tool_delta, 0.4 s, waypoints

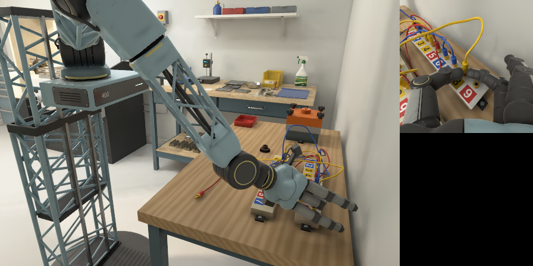R 310 409 620, 83 47 30, 33 0 -94, 4, tips 0 -18 159, 30 92 177, 0 10 162, -30 92 177. Base. Camera 1350, 0 35 94, 100 0 0

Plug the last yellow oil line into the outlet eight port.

R498500500500500500496t500510494i500502499m500485490r500502499 B500500500
